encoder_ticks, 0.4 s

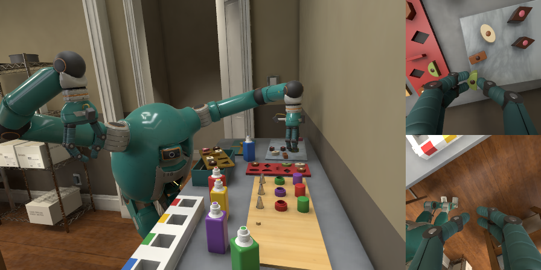R joints 104 117 -41 113 -56 115 -62, 332 -410 196, 0 0 -100, 11 -99 0, 12, tips 0 -15 145, 12 14 146, -12 14 147. L joints 116 80 -73 90 -78 97 140, 550 315 61, 1 0 -100, -23 97 0, 12, tips 0 14 145, 12 -15 146, -12 -15 146. Torso joints 377. Base. Camera 1017 -602 378, -72 65 -23, 68 73 -9
3236,3379,1582,3331,1406,3359,1348,12,0,-15,145,12,14,146,-12,14,147,3363,2958,1215,3073,1162,3150,3646,12,0,14,145,12,-15,146,-12,-15,146,377,0,0,2048

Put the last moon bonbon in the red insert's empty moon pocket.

3237,3379,1583,3330,1406,3360,1348,12,0,-15,145,12,14,146,-12,14,147,3380,2915,1229,3102,1171,3160,3228,0,0,9,143,12,-11,145,-12,-11,145,376,0,0,2048
